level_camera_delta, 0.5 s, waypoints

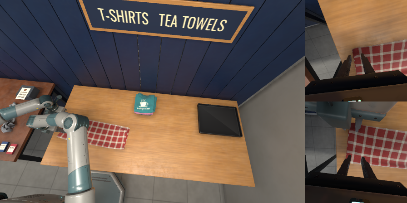R -675 1097 307, 5 100 6, 98 -3 -19, 40. L -688 1129 432, 3 100 -7, 98 -4 -19, 38. Base. Camera 1970, 3 88 47, 100 -4 0

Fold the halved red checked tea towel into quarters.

R466530504501500500500 L500500500500500500500 B500500500
